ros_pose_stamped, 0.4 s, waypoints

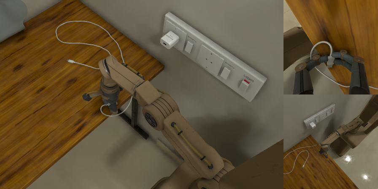R 502 -27 -2, 4 4 -100, 93 -36 2, 6, tips 0 -12 106, 10 7 107, -10 11 108. Camera 87 298 932, 33 -40 -85, -72 -69 4
pose: {position: {x: 0.5024, y: -0.0269, z: -0.0025}, orientation: {x: -0.823, y: -0.567, z: -0.029, w: 0.006}}
gripper: {position: 0.0064}
thumb: {thumb_x: 0.0000, thumb_y: -0.0116, thumb_z: 0.1065}
index: {index_x: 0.0097, index_y: 0.0070, index_z: 0.1073}
middle: {middle_x: -0.0097, middle_y: 0.0114, middle_z: 0.1076}

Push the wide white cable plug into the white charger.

pose: {position: {x: 0.5030, y: -0.0264, z: 0.0247}, orientation: {x: -0.823, y: -0.567, z: -0.030, w: 0.007}}
gripper: {position: 0.0000}
thumb: {thumb_x: 0.0000, thumb_y: -0.0002, thumb_z: 0.0998}
index: {index_x: 0.0097, index_y: -0.0009, index_z: 0.1024}
middle: {middle_x: -0.0097, middle_y: 0.0004, middle_z: 0.1032}
